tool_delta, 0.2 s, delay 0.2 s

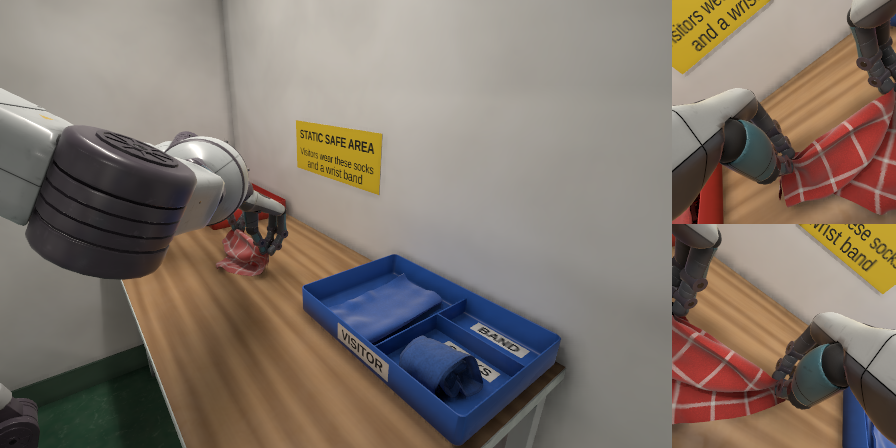R -176 395 858, -1 100 0, 76 0 65, 0, tips 22 49 153, 32 64 154, 7 62 154. L -286 392 1011, 0 100 0, -86 0 -51, 0, tips 21 -48 154, 30 -65 155, 5 -58 154. Base. Camera 477, 0 36 93, 100 -1 0

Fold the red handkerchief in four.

R497539525499500500500t503530487i497483492m500489494 L496460526501500500500t505467486i498524489m501508495 B500500500
